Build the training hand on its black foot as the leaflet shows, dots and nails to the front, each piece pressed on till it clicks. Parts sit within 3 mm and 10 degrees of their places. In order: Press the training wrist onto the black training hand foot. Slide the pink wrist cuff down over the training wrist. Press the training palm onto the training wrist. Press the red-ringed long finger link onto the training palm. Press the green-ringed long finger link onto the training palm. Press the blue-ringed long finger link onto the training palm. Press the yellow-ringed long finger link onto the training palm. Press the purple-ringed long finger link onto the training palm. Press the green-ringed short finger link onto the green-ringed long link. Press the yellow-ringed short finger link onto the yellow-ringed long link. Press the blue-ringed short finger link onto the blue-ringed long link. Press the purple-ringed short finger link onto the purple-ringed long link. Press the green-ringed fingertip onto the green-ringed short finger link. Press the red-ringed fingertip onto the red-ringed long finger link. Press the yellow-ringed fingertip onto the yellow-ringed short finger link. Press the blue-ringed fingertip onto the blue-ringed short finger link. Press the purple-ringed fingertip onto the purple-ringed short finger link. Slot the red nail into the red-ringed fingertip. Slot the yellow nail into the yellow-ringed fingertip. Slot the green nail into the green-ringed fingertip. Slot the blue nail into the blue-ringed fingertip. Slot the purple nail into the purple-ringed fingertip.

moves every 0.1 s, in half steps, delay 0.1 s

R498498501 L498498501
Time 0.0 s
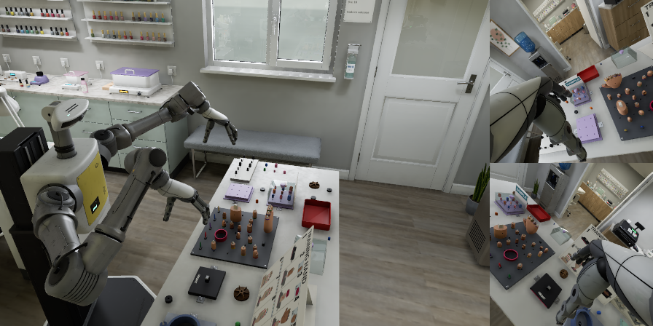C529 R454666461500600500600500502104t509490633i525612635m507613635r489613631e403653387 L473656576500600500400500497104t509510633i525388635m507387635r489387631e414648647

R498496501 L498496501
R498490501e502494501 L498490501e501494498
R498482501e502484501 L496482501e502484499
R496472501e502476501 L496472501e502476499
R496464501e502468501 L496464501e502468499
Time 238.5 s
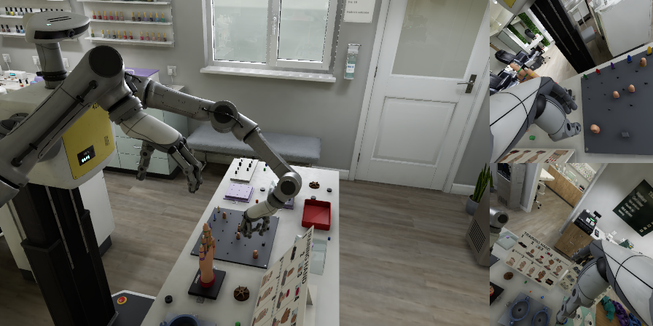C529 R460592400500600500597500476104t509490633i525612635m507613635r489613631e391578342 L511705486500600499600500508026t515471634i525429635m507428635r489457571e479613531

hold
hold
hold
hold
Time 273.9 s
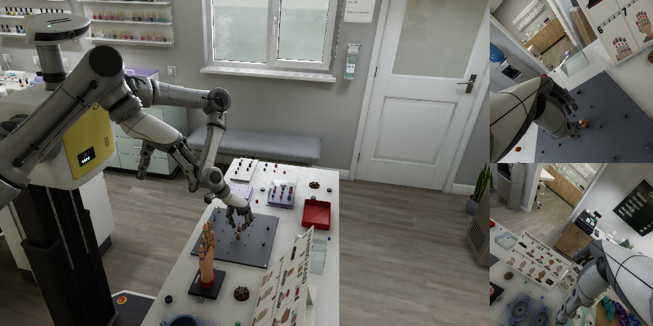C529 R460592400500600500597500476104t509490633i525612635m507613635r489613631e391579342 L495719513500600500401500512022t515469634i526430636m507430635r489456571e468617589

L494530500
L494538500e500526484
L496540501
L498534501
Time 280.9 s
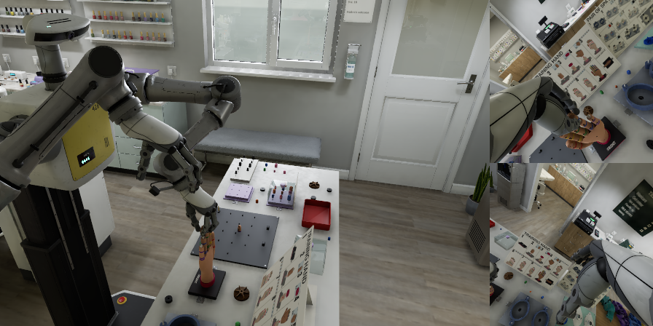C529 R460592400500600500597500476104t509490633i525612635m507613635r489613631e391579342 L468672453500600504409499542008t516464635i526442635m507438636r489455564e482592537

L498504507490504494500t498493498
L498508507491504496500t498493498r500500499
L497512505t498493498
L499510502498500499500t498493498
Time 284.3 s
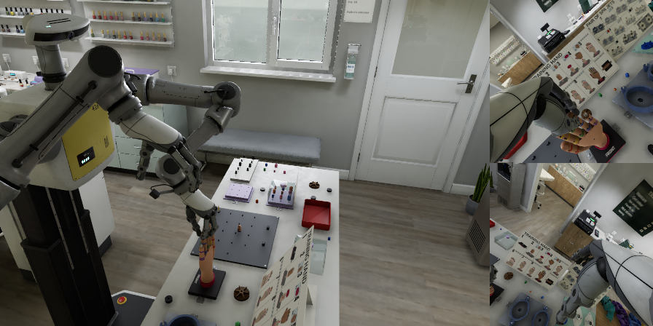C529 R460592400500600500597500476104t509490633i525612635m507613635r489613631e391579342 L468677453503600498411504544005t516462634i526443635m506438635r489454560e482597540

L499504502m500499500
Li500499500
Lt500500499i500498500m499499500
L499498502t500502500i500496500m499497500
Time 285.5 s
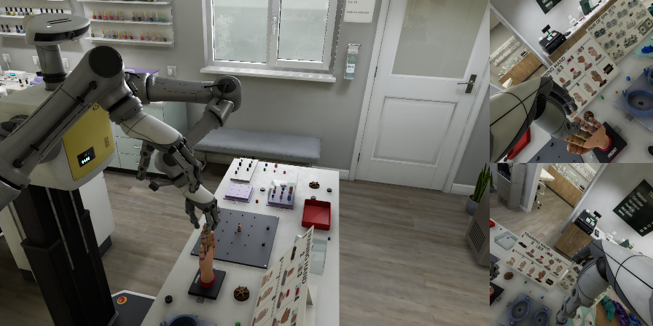C529 R460592400500600500597500476104t509490633i525612635m507613635r489613631e391579342 L468667454504600498411504544021t516468634i525430635m507431635r489456571e483589542

L515454550501488502500t500499500i500499500m500501499r500500501e501462551
L529478579501482502500t500495499i500502500m500503499r500500499e497480573
L535516594501478502500t499506502i501499501m500497501r500500502e495508582
L535544592501476502500e493532576
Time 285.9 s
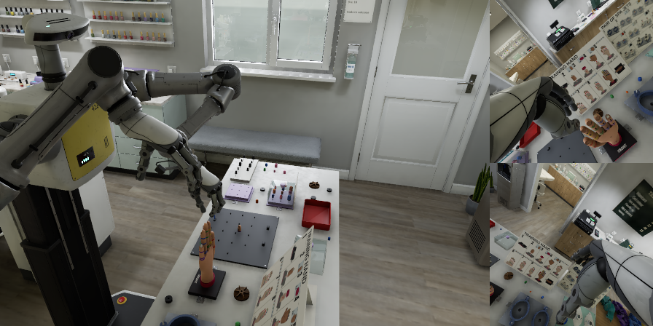C529 R460592400500600500597500476104t509490633i525612635m507613635r489613631e391579342 L473661465503600498407504536014t516463633i525432635m507434634r489456570e482584551

L531566587501476502500m500497501r500500501e493548568
L530574583500476500500e488552563
L530580581502476499500e486552557
L530582583502476499500e482554558
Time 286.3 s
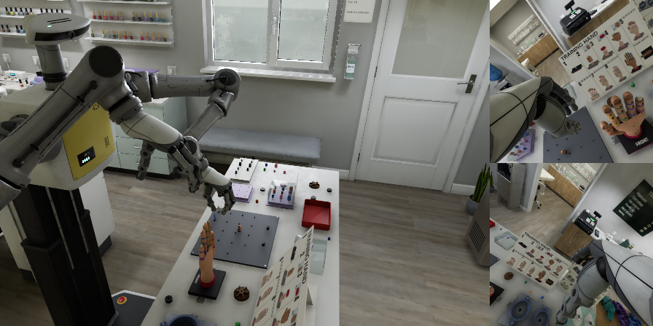C529 R460592400500600500597500476104t509490633i525612635m507613635r489613631e391579342 L480677484502600498402502518021t515468634i526431635m507431635r489456572e480595569

L530584583501476502500e480552555
L531582585501474502500e478546556
L530582583500474500500e477544547
L530582583500476500500e475546544
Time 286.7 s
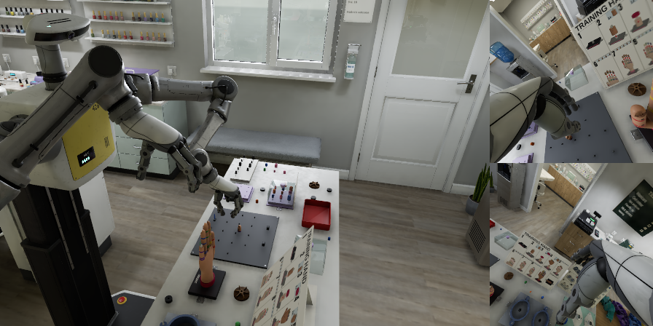C529 R460592400500600500597500476104t509490633i525612635m507613635r489613631e391579342 L487694501501600499400501500021t515468634i526431635m507431635r489456572e475605580

L530584583500476500500e475542540
L530580581500476500500e476538535
L529576577502476499500e479536528
L525568570502478499500e481534522
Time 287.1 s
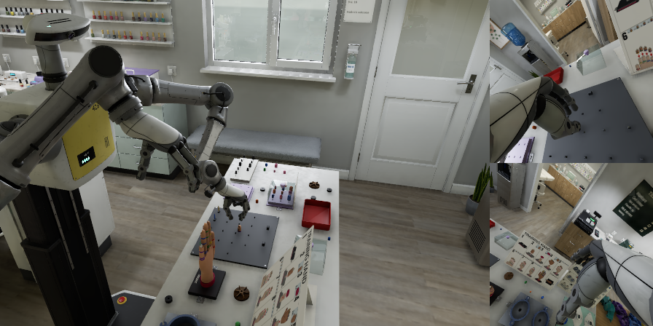C529 R460592401500600500597500476104t509490633i525612635m507613635r489613631e391579342 L494711518500600500402500483021t515468634i526431635m507431635r489456572e470613588

L517546547500486500500e487522514
L507524525500494500500
L503506510
L499500502499498498500
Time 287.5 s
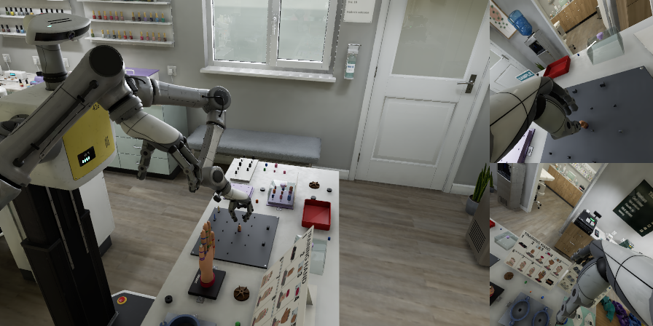C529 R460592401500600500597500476104t509490633i525612635m507613635r489613631e391579342 L496718524500600500403500476021t515468634i526431635m507431635r489456572e468616590

hold
L498498501500500500500
hold
hold
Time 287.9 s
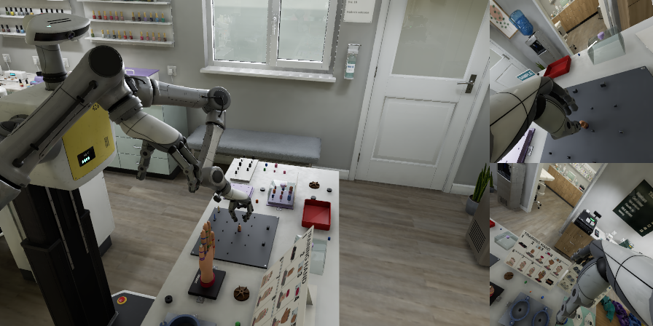C529 R460592401500600500597500476104t509490633i525612635m507613635r489613631e391579342 L497718524500600500403500476021t515468634i526431635m507431635r489456572e468616590

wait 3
L496500501
L494504500
L491518498
L493530498
L496540499e500528484
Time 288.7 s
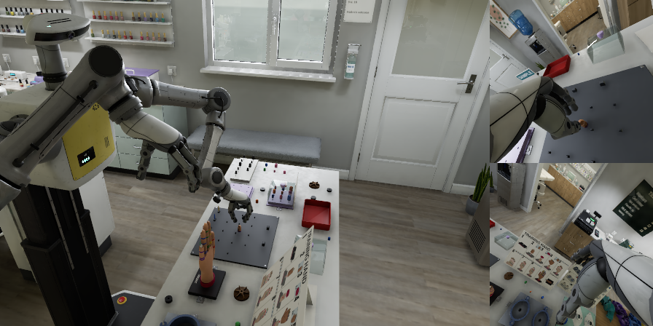C529 R460592401500600500597500476104t509490633i525612635m507613635r489613631e391579342 L495721524500600500403500476021t515468634i526431635m507431635r489456572e468619589

L496542501e500526484
L496536501
L498524501
L499512502
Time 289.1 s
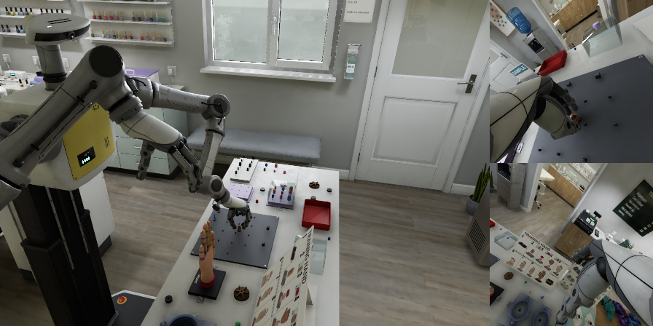C529 R460592400500600500597500476104t509490633i525612635m507613635r489613631e391579342 L495729524500600500403500476021t515468634i526431635m507431635r489456572e467624587

L498506501
hold
hold
hold
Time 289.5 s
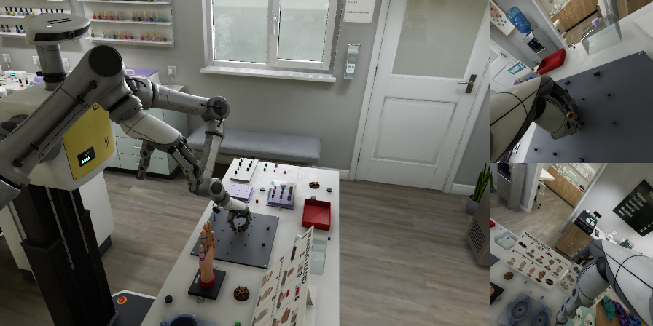C529 R460592400500600500597500476104t509490633i525612635m507613635r489613631e391579342 L495730524500600500403500476021t515468634i526431635m507431635r489456572e467625587

Lt501496500i500504500m500503500
Lt501494500i500505500m500505500
Li500505500
Lt501495500i500505500m500505500
Lt501496500i500505500m500505500
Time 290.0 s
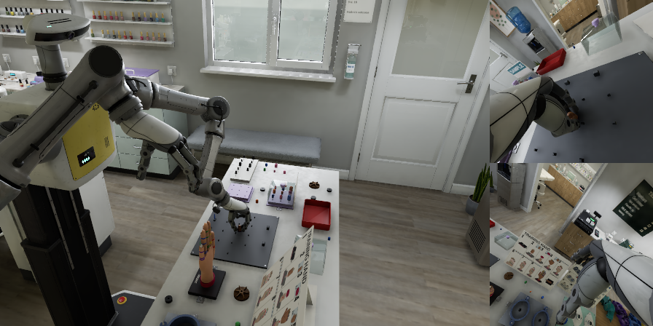C529 R460592400500600500597500476104t509490633i525612635m507613635r489613631e391579342 L495730524500600500403500476011t516463634i526436635m507435635r489456572e467625587

Lt500501500i500506500m500500499
Lt500501500i500506500m500499500
Lt501496499i499501499m500502499
Lt501491498i499502498m500505499r500500498
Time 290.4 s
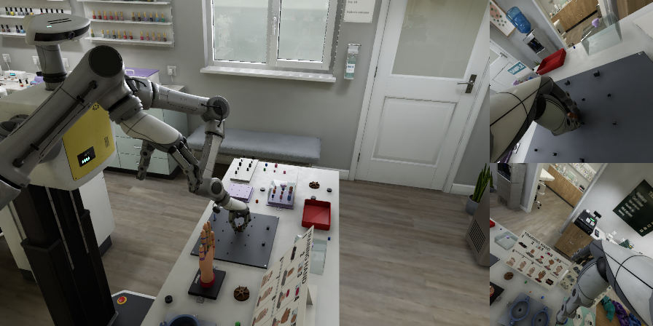C529 R460592400500600500597500476104t509490633i525612635m507613635r489613631e391579342 L495730524500600500403500476009t516464635i526441636m507436635r489456572e467625587

Lt501493498i499500499m500504499r500500497
Li499502499r500500497
L498496501m500504498r500500497
L498490501t500495499i499503499r500500497
